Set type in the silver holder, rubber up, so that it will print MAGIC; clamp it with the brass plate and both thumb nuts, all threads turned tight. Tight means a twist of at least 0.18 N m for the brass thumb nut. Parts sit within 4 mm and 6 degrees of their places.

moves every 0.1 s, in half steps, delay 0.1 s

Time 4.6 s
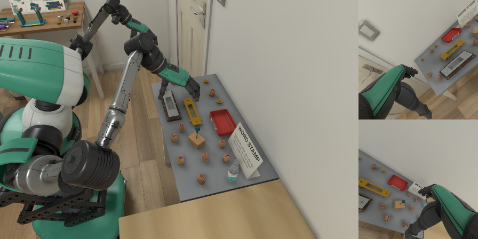C546 R498622396500600500600500510096t515488623i521606624m504606625r487607622l472604602e450606317 L455633499500600499401500489096t515512623i521394624m504394625r487393622l472396602e372641518

hold
Lm500502500
Li498500500m500519499r500511501l500502501
Li496500500m500544485r500542494l502524507
Li495500500m502555462r502564467l506554496
Lm502541456r503551448l507561468
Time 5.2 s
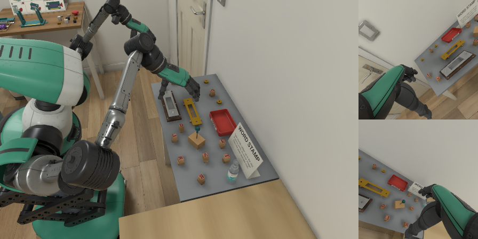C546 R498622396500600500600500510096t515488623i521606624m504606625r487607622l472604602e450606317 L455633499500600499401500489081t515512623i517394624m504438610r488437614l474423609e372641518

Li498500500m502518469r502524456l504538454
Lr501504479l502511463
Lm500501493l500500484
Li500501500r500499495l501500494
